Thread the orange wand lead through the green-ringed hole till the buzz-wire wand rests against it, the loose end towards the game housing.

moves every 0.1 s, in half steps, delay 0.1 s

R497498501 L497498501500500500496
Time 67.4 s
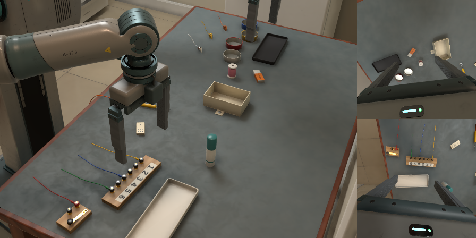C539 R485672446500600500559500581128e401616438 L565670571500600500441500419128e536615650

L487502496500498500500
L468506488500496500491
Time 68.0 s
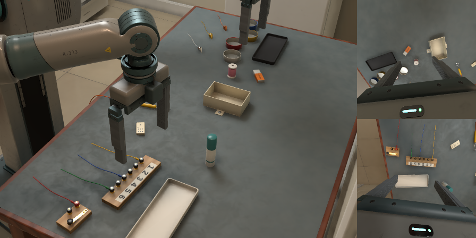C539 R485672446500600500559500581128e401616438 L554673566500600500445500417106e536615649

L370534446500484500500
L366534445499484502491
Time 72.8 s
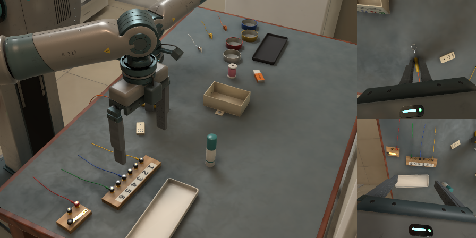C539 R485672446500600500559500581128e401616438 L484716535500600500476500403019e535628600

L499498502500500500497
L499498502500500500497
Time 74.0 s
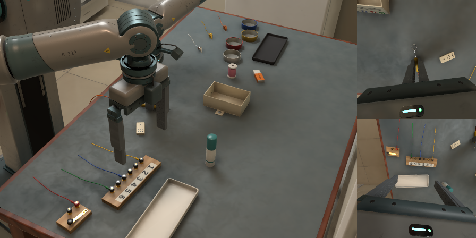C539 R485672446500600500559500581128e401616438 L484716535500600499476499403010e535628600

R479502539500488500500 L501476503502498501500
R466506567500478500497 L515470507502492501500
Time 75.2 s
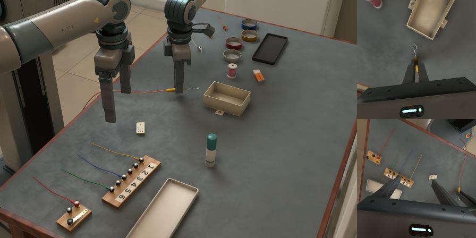C539 R467678489501600499518501598109e399616438 L506711552500600500519500402010e539626628

R461524636502468501500 L544498598500444500500
R465524636502468501497 L535498595500446500500
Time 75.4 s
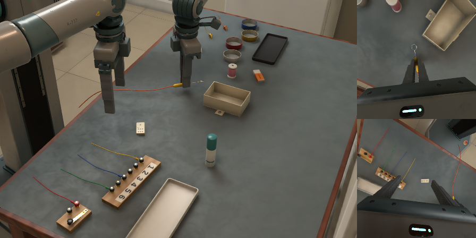C539 R462680502501600499507501600106e406616441 L511711562500600500537500407010e539626643

R468526635501470503500 L530500589503448499500
R472526634502470501497 L522502583502454501500
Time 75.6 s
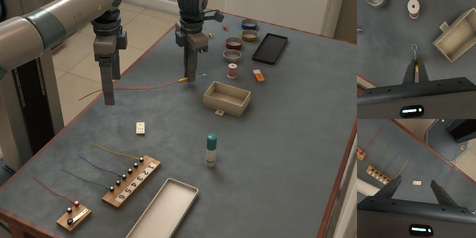C539 R460682512501600499498501600103e413616444 L514711569500600499550500414010e538627651

R474528633502472501500 L518506575502458501500
R477528631502472501497 L513512565500462500500
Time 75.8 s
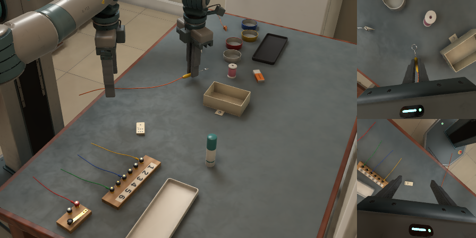C539 R458684523500600499490501600100e421616449 L516711576500600500561500421010e536628658

R480528630502474501500 L508516555501466498500
R483526618502478501497 L506518546501472498500e487508540
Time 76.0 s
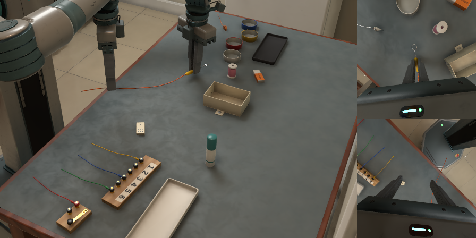C539 R457686531500600499485501599097e426616452 L517712580499600500567500426010e536628661

R486524603502480501500 L503516537503476499500
R491518581502484501497 L502514528502482501500
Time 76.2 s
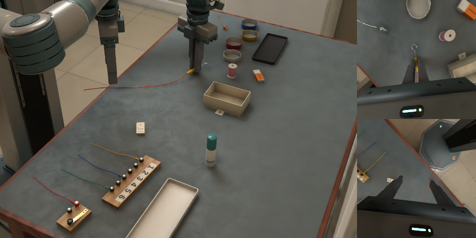C539 R456688541500600499478501598094e434617459 L518714584500600500573500432010e534630665

R493514561 L500510521500486500500
R494508538500494500497 L500508515
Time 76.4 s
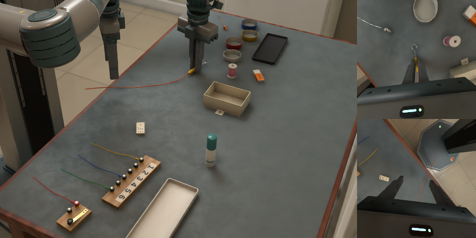C539 R455690549500600500473500596091e441618467 L519715586500600500577500437010e534630668

R495504522501496498500
R498500508501498498497
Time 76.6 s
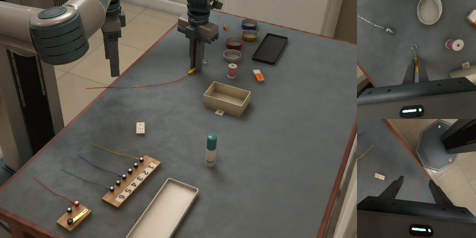C539 R455691552500600500471500596088e443618468 L519716587500600500579500438010e533630669

L497500501
R498498499500500500497
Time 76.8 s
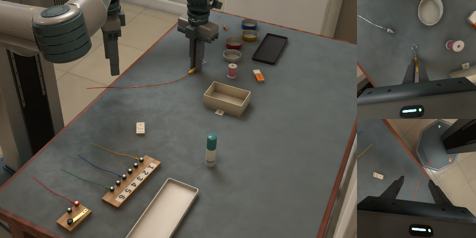C539 R455691553500600500471500596085e443618469 L519716588500600500579500439010e533630669

hold
R497498501500500500497
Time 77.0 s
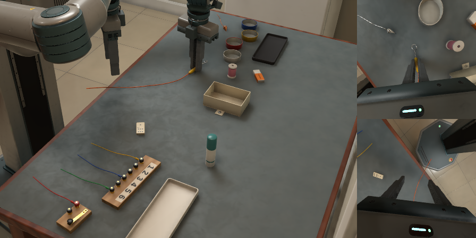C539 R455691553500600500471500596082e443618469 L519716588500600500579500439010e533630669

hold
R497500501500500500497
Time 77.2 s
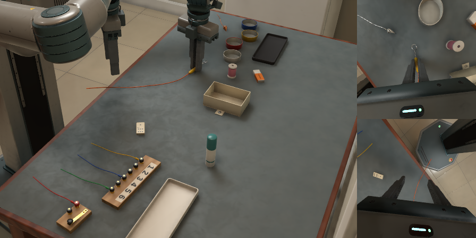C539 R455691553500600500471500596079e444618469 L519716588500600500579500439010e533630669

hold
R496500499500500500497
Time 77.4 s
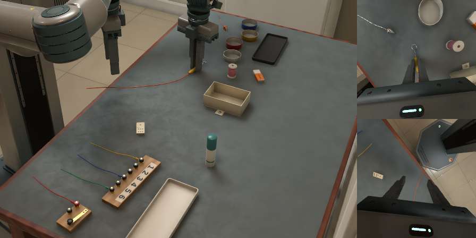C539 R455691553500600500471500596076e444618469 L519716588500600500579500439010e533630669

hold
R498498499500500500497
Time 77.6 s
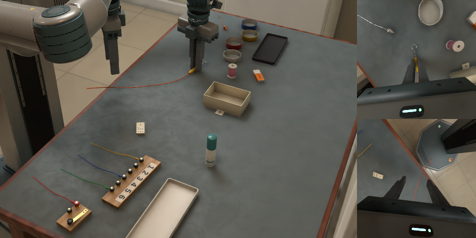C539 R455691553500600500471500596073e444618469 L519716588500600500579500439010e533630669

R498498499
R498498499500500500497
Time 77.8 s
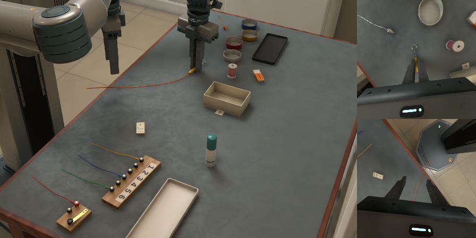C539 R455691553500600500471500596070e444618469 L519716588500600500579500439010e533630669

hold
R498498499500500500497
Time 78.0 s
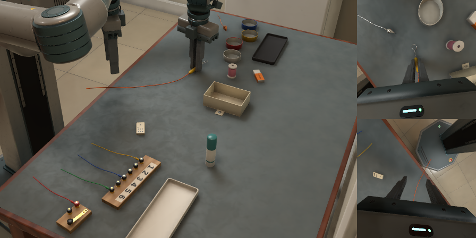C539 R455691553500600500471500596067e444618469 L519716588500600500579500439010e533630669

hold
R498498499501500498497
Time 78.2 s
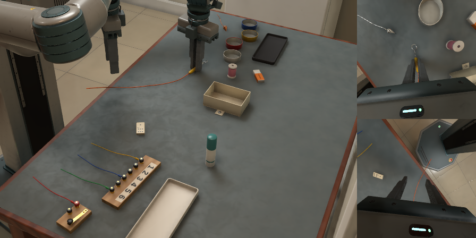C539 R455691553500600500471500596064e444618469 L519716588500600500579500439010e533630669

hold
R497504503500504500497 L497500501500498500520
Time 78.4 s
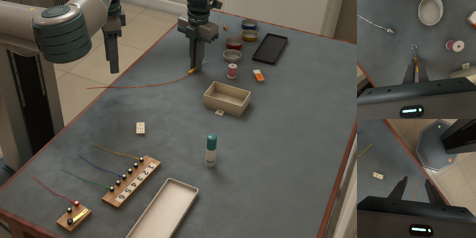C539 R455691553500600500471500596061e443618469 L519716588500600500579500439010e533630669

R500516513500514500500
R502532521500524500497
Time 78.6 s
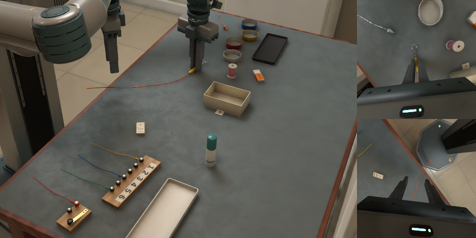C539 R455691553500600500471500596058e443618469 L519716588500600500579500439012e533630669

R505548531500534500500
R504560533500538500497 L498494499
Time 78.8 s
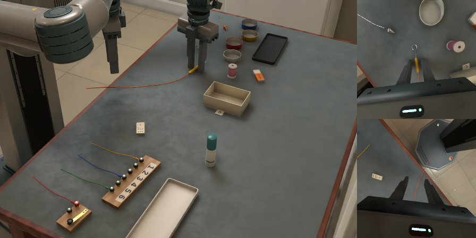C539 R455693554500600500476500597055e445619471 L519716588500600500580500439030e533631670

R503566530500534500500 L498484499
R501568523502526501497 L498470499
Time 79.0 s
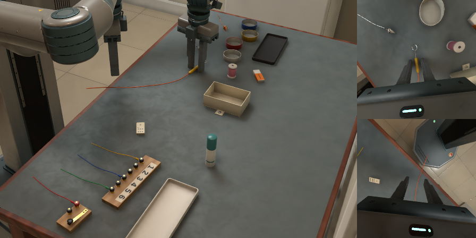C539 R456699557500600500488500599052e449623475 L519716588500600500580500439030e533630670

R500564515503518499500 L498454499
R499558508501512498497 L499444497499502497500
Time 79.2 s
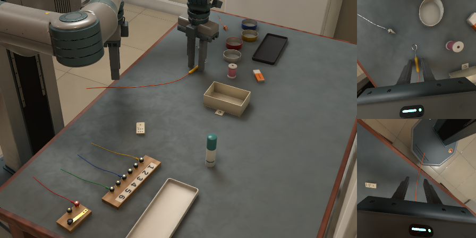C539 R456703559499600500494500600049e450625476 L519715588500600500580500439030e533630670

R499550504501506498500 L501436492494506494500
R497544501500502500497 L506436487489512488500
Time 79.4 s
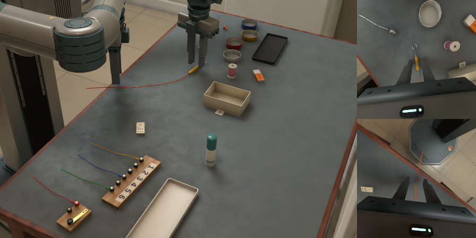C539 R456709560500600500499500600046e451630476 L519709588500600499579499439030e532627671

R497536501 L508442482482516484500
R497530501500500500497 L512452476478520478500
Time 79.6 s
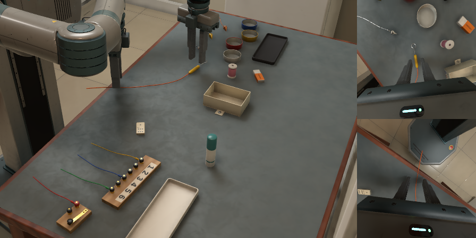C539 R456712560500600500499500600043e451632476 L519706587502600497578496437030e532627672

R497524501 L512464476476520478500
R498516499501500498497 L511472480477518480500
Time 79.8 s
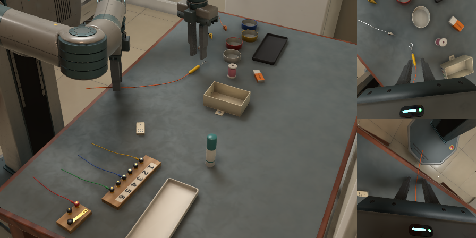C539 R456715560499600500499500600040e451634477 L520702585507599491574489434030e531626674

L506482487485512487500
R498504499501500498497
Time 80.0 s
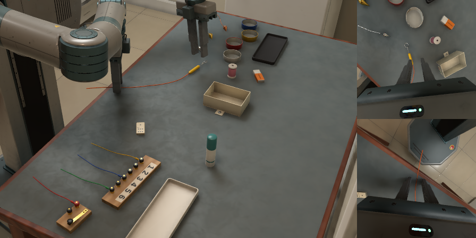C539 R456716560500600500499500600037e451635477 L521699584512598484570480431030e530626677

R498502499500500500500
R498502499500500500497
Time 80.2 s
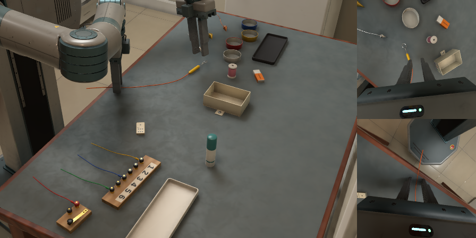C539 R456717560500600500499500600034e451635477 L522698583515597481567476430030e529626678

hold
R497502501500500500497 L498498499
